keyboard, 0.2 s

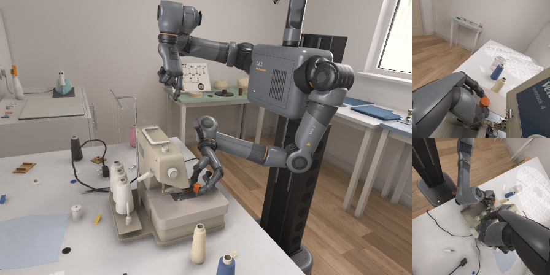R -132 189 907, -44 83 34, 54 55 -64, 0, tips 35 77 95, 30 110 121, 6 40 65, -13 38 60. L 4 449 687, -52 60 -61, -83 -20 52, 6, tips 17 -31 123, 25 -62 125, 6 -45 64, -14 -43 56. Base. Camera 1312, 2 38 92, 100 -6 0

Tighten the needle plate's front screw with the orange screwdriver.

L> d1 r1 s1 e6 x6
